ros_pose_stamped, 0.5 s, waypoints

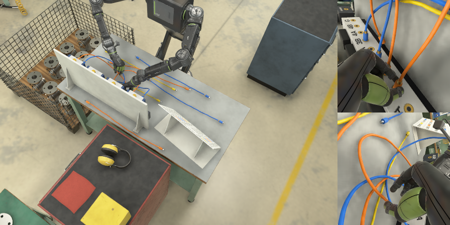R 517 -116 863, 50 4 -87, -8 100 0, 9, tips 16 30 124, 16 65 125, 6 43 73, -10 40 65, -21 39 59. L 658 56 861, 67 17 -72, 2 97 25, 2, tips 17 -34 125, 17 -57 126, 6 -45 63, -10 -43 56, -22 -42 51. Base. Camera 1391 815 2550, -42 -23 -88, -54 84 3
right_pose: {position: {x: 0.5165, y: -0.1163, z: 0.8628}, orientation: {x: -0.039, y: 0.966, z: 0.009, w: 0.257}}
right_gripper: {position: 0.0094}
right_thumb: {thumb_x: 0.0155, thumb_y: 0.0298, thumb_z: 0.1236}
right_index: {index_x: 0.0158, index_y: 0.0651, index_z: 0.1248}
right_middle: {middle_x: 0.0063, middle_y: 0.0434, middle_z: 0.0732}
right_ring: {ring_x: -0.0100, ring_y: 0.0403, ring_z: 0.0649}
right_little: {little_x: -0.0211, little_y: 0.0392, little_z: 0.0586}
left_pose: {position: {x: 0.6578, y: 0.0561, z: 0.8608}, orientation: {x: 0.053, y: 0.926, z: 0.114, w: 0.356}}
left_gripper: {position: 0.0023}
left_thumb: {thumb_x: 0.0173, thumb_y: -0.0336, thumb_z: 0.1246}
left_index: {index_x: 0.0168, index_y: -0.0573, index_z: 0.1263}
left_middle: {middle_x: 0.0065, middle_y: -0.0446, middle_z: 0.0629}
left_ring: {ring_x: -0.0105, ring_y: -0.0429, ring_z: 0.0558}
left_little: {little_x: -0.0219, little_y: -0.0416, little_z: 0.0510}
base: {forward: 0.0000, left: 0.0000, turn_left: 0.000}

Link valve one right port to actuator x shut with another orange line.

right_pose: {position: {x: 0.5254, y: -0.1152, z: 0.8360}, orientation: {x: -0.048, y: 0.965, z: 0.012, w: 0.256}}
right_gripper: {position: 0.0144}
right_thumb: {thumb_x: 0.0150, thumb_y: 0.0264, thumb_z: 0.1250}
right_index: {index_x: 0.0143, index_y: 0.0687, index_z: 0.1255}
right_middle: {middle_x: 0.0063, middle_y: 0.0434, middle_z: 0.0742}
right_ring: {ring_x: -0.0100, ring_y: 0.0405, ring_z: 0.0666}
right_little: {little_x: -0.0206, little_y: 0.0387, little_z: 0.0597}
left_pose: {position: {x: 0.6571, y: 0.0564, z: 0.8604}, orientation: {x: 0.053, y: 0.926, z: 0.114, w: 0.355}}
left_gripper: {position: 0.0000}
left_thumb: {thumb_x: 0.0212, thumb_y: -0.0574, thumb_z: 0.1155}
left_index: {index_x: 0.0202, index_y: -0.0325, index_z: 0.1154}
left_middle: {middle_x: 0.0064, middle_y: -0.0441, middle_z: 0.0635}
left_ring: {ring_x: -0.0102, ring_y: -0.0426, ring_z: 0.0558}
left_little: {little_x: -0.0214, little_y: -0.0413, little_z: 0.0513}
base: {forward: 0.0002, left: 0.0000, turn_left: 0.000}
